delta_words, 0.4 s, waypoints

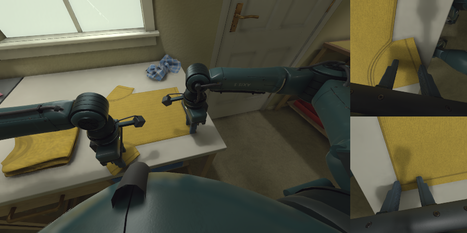R 58 407 309, 0 100 0, -25 0 97, 32. L -170 406 187, 0 100 -1, 24 -1 -97, 40. Base. Head -14 49. Camera 1228, 0 75 66, 100 0 0

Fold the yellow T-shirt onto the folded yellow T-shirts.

R down 5 L down 5 B500500500
